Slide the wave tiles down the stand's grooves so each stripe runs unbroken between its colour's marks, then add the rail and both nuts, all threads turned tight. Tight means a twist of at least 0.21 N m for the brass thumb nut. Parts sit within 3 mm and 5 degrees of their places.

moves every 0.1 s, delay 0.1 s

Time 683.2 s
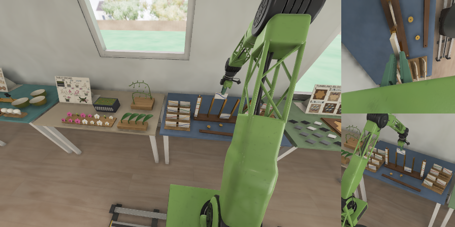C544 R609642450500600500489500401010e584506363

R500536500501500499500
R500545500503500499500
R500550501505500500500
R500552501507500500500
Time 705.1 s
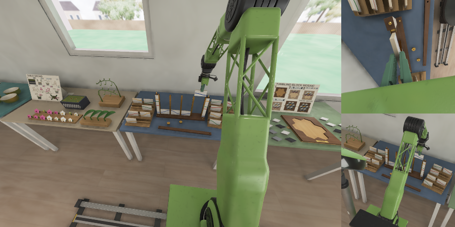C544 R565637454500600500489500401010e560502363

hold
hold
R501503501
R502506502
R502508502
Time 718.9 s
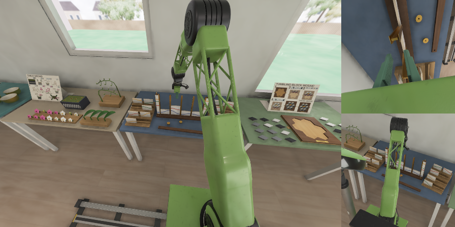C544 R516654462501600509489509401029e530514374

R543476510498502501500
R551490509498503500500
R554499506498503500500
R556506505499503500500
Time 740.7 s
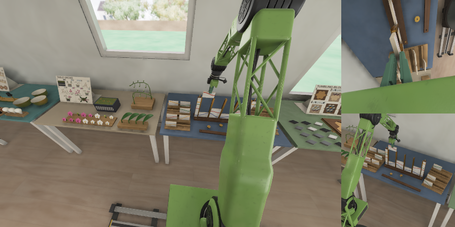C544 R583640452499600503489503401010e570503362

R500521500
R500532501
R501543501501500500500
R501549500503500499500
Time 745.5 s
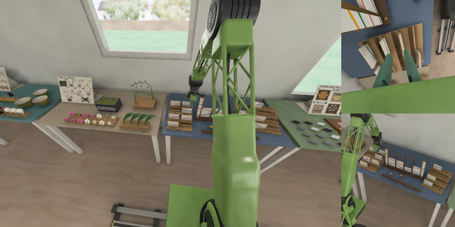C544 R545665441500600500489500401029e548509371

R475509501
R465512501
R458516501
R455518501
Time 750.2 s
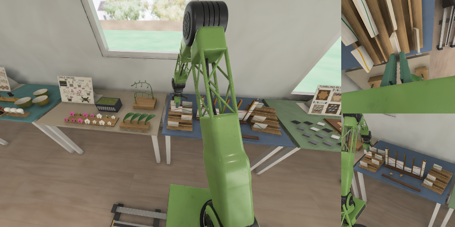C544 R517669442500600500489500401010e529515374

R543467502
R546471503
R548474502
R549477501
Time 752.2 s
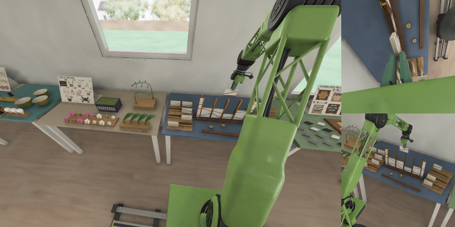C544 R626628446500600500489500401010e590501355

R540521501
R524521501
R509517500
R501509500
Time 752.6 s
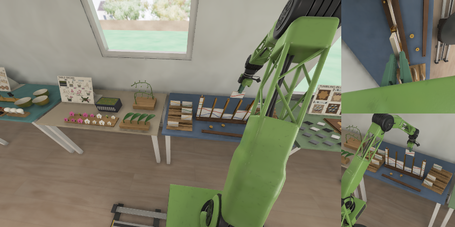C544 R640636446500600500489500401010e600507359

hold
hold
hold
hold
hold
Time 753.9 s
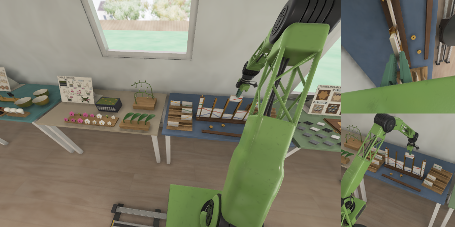C544 R640647446500600500489500401010e602511363

R500549501505500499500
R500550501508500499500
R500549501506500500500
R500548501503500500504
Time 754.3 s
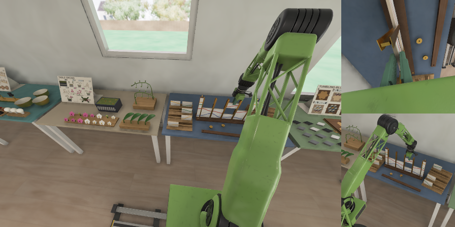C544 R640667447501600507489507401011e606519369

R500539501
R500527501
R500516500
R500509500500500500518
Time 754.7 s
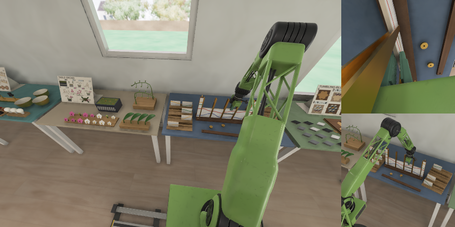C544 R640683447501600508489509401010e609528376

R500503500
hold
R500501500
hold
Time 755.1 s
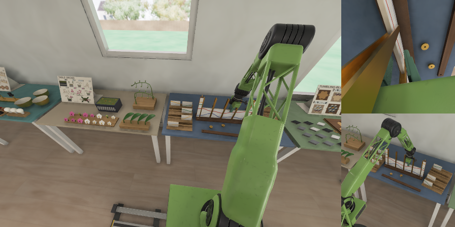C544 R640684447501600508489509401028e610529377

hold
hold
R500493500
R500486500
R500477500
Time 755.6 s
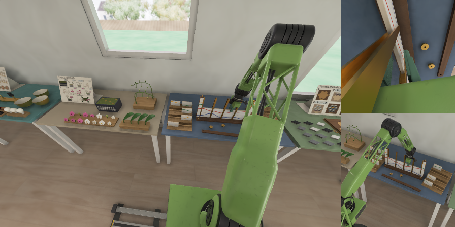C544 R640683447501600508489508401028e610529377

R500471501
R500463505
R498459512
R493461524
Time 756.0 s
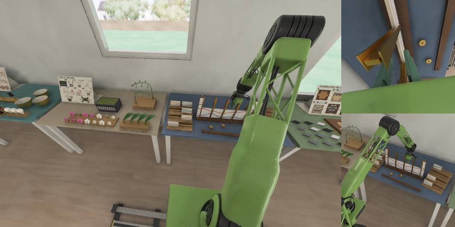C544 R640671448501600509489509401028e607522372

R486467533
R475476535499500500500
R466483531
R457491525499500500500
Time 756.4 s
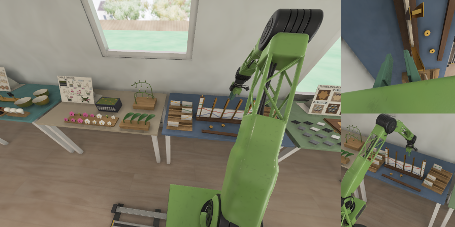C544 R633656460501600508489508401028e600519372

R452497519498500500500
R449500514
R449502511499500501500
R449504509498500501500
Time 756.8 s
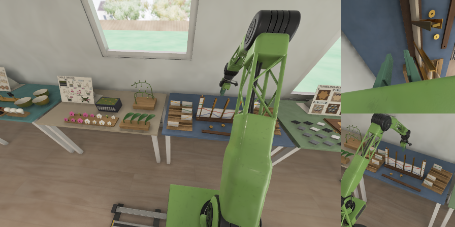C544 R613654469501600506489506401028e588520377

R448506508
R447507506498500500500
R448507505
R449509506499500501500
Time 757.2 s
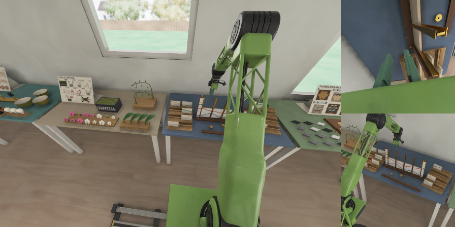C544 R591656472501600503489503401028e575521381

R449510505499500501500
R449511504498500500500
R449514504
R451518504
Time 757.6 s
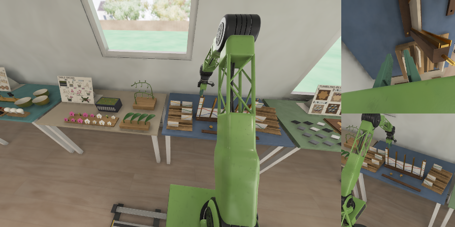C544 R568661474500600501489501401028e562523385

R454521503
R460527503
R468529503
R481525502500500501500
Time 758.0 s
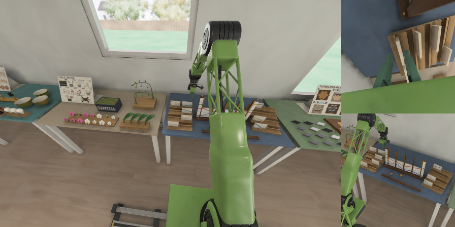C544 R549670475501600500489500401028e550529389

R493518500
R499509500
hold
hold
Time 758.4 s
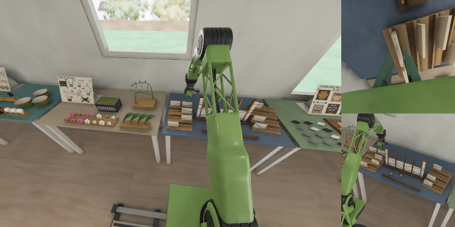C544 R543678476500600500489500401028e547534393

hold
hold
R500505499
R500511499
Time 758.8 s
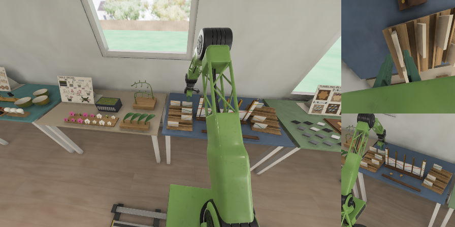C544 R543678476500600500489500401028e547534393

R500515500
R500515500
R500512500
R500508500
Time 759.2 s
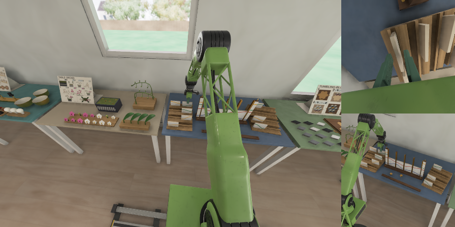C544 R543684476500600500489500401028e547537395

hold
hold
R500500500500500500479
hold
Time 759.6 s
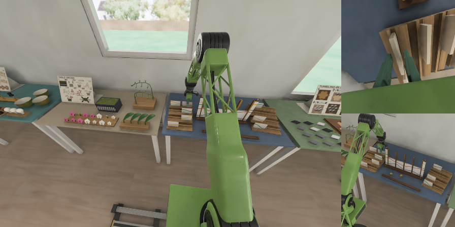C544 R543686476500600500489500401028e547538396

hold
hold
hold
hold
R500500500500500500497
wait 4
R500494500
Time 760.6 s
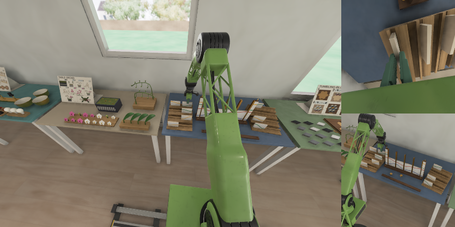C544 R543686475500600500489500401010e547538396

R500485500
R501474500
R503466499
R509457496
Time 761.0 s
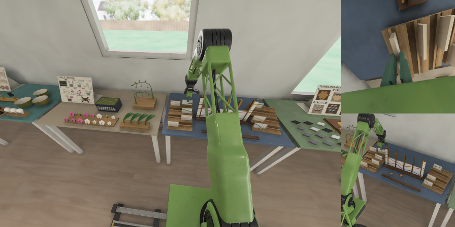C544 R544678475500600500489500401010e547535394

R517452492
R524451489
R527453488
R529454487
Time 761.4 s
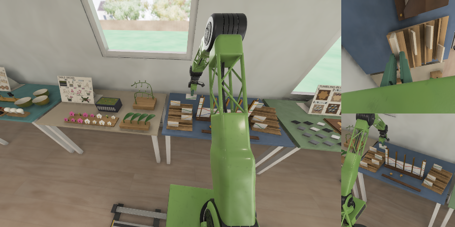C544 R552658472500600500489500401010e552522384

R530455486
R530458486
R528462487
R521472490
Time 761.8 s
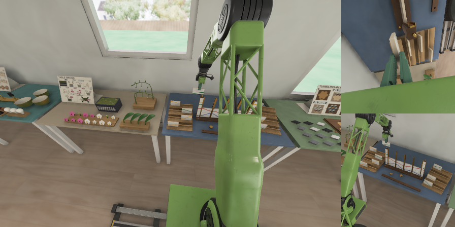C544 R565639466500600501489500401010e559511372

R513482494
R506492498
hold
hold
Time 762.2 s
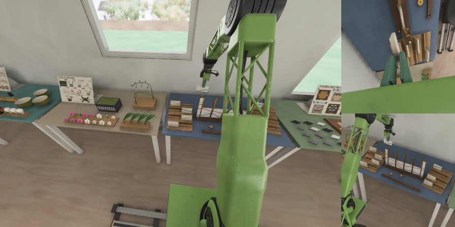C544 R570632464500600500489500401010e562506367

hold
hold
B500494500
B500484500
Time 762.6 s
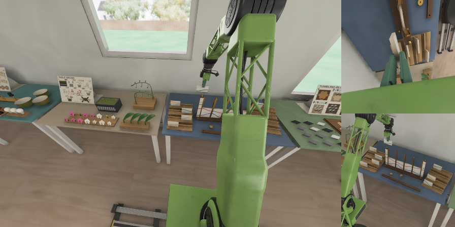C544 R570632464500600500489500401010e562506367

B500473500
B500462500
B500454500
B500447499
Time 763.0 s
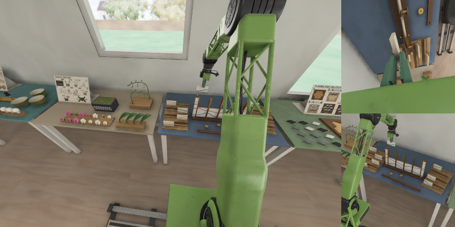C544 R570632464500600500489500401010e560506367

B500442499
B500439500
B500438500
B500439500
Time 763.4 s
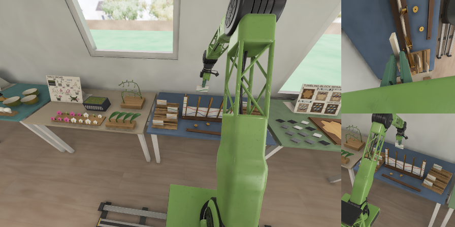C544 R570632464500600500489500401010e559506367

B500443500
B500449500
B500457499
B500465499
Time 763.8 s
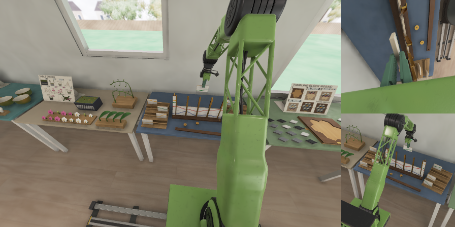C544 R570632464500600500489500401010e560506367

B500475500
B500486500
hold
hold
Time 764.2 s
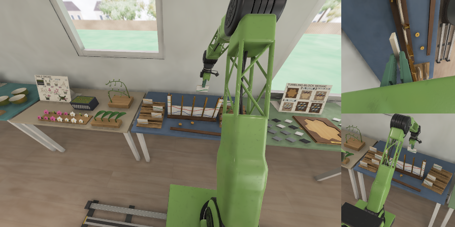C544 R570632464500600500489500401010e562506367

hold
hold
hold
R505498497
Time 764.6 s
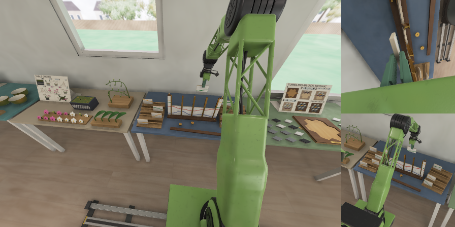C544 R570632464500600500489500401010e562506367

R511496494
R521494489
R531493485
R539495481
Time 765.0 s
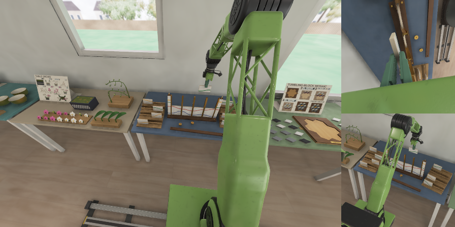C544 R576631460500600500489500401010e565504365

R540500479
R534512482
R526519486
R515519493
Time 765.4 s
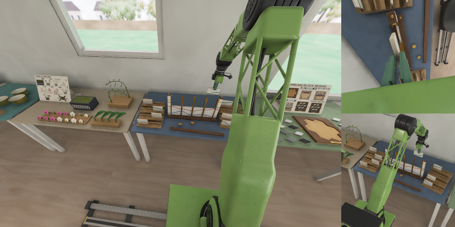C544 R592633453499600500489500401010e573502360

R506514497
R501508499
hold
R500499500
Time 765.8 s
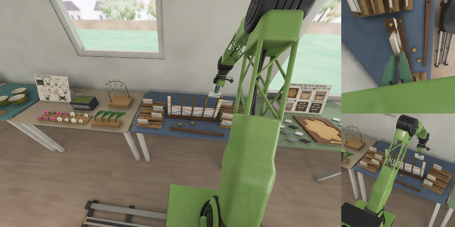C544 R595639451500600500489500401010e576504362

hold
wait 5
R499499500
hold
hold
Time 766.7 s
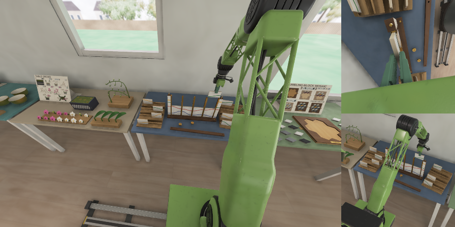C544 R594638451500600500489500401010e576504362

hold
R499503500498500499500
R498505500497500499500
R498508501
R500509500
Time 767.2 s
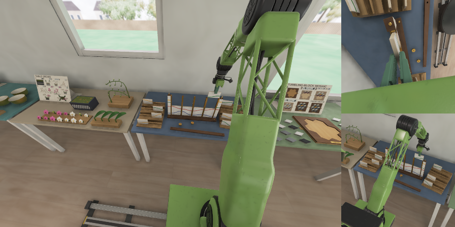C544 R594640451501600498489498401010e575505363

R500513500
R500518500
R500528500
R500538500
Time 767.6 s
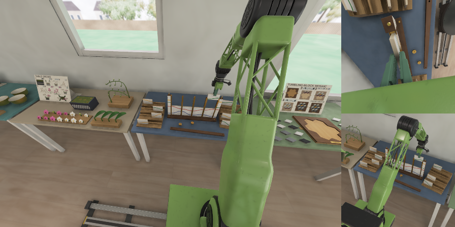C544 R594647451501600498489498401010e576507366

R500543500
R500542499
R500533500
R500524500
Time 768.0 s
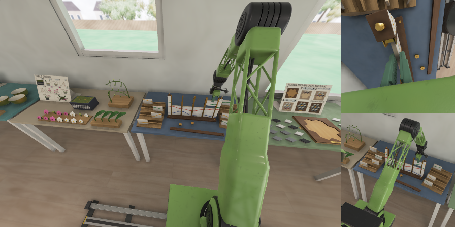C544 R594664451501600498489498401010e578515375

R500514500
R500508500500500500518
R500503500
hold
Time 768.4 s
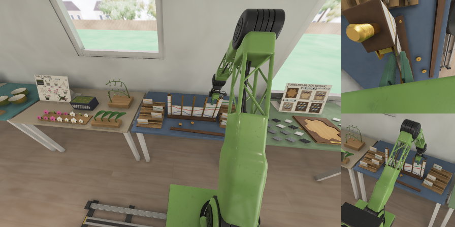C544 R594670451501600498489498401018e578519379

hold
hold
R500500500
hold
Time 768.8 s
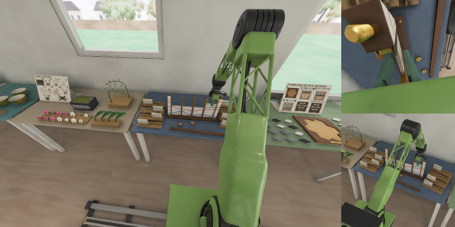C544 R594670451501600498489498401028e578520379

hold
R500499500
R500494500
R500487499
R500479495
R500475489
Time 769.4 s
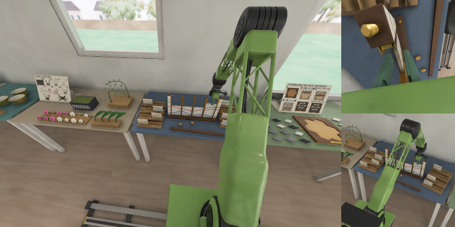C544 R594666451501600498489498401028e578518377

R504477476500501500500
R510483464500502500500
R521496460500503500500
R531509464500504500500
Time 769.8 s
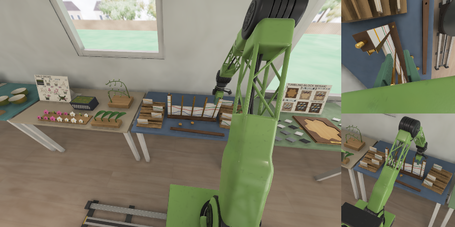C544 R597658439501600498487498401028e579509368

R538520472501505500500
R540525479501505500500
R541530487500505500500
R541533492500504500500
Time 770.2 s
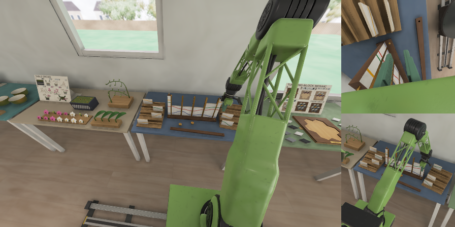C544 R613667428500600499480500402028e589509365

R539535495501503500500
R536537497501502500500
R530540500
R523540501
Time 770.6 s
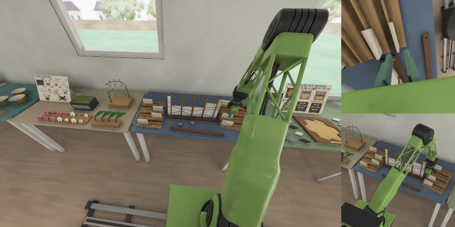C544 R629683426500600500476500403028e604519370

R512531500
R504519500
R501508500
hold
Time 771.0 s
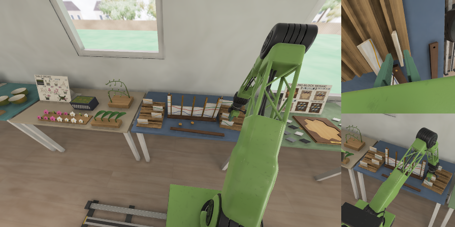C544 R634694427500600500476500403028e611529377

R500501500
hold
hold
hold
R500505500
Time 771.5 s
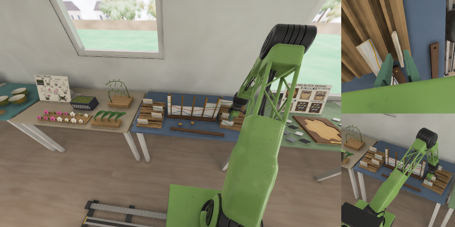C544 R634695427500600500476500403028e611530377

R500510499
R500515500
R499515500500501500500
R499512500
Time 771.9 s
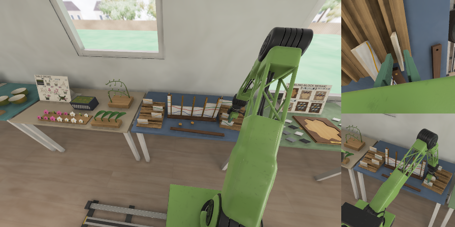C544 R634699427500600500476500403028e612532379

R500508500
hold
R500501500
R500499500500500500479
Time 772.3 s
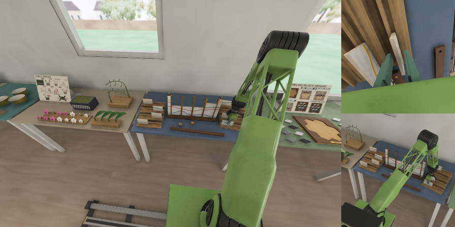C544 R634702426500600500475500403028e613535381

R500500500
hold
hold
hold
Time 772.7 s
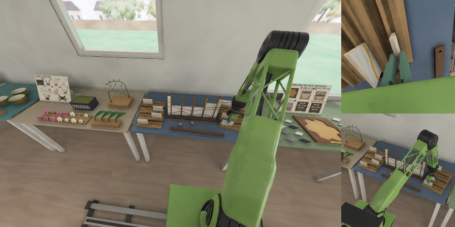C544 R634702426500600500475500403010e613535381

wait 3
R500494500
R500486500
R500477500
R498470500
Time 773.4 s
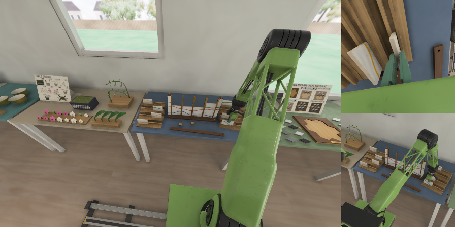C544 R634700426500600500475500403010e612533379

R493460502
R487453504
R481452508
R476454510500499500500
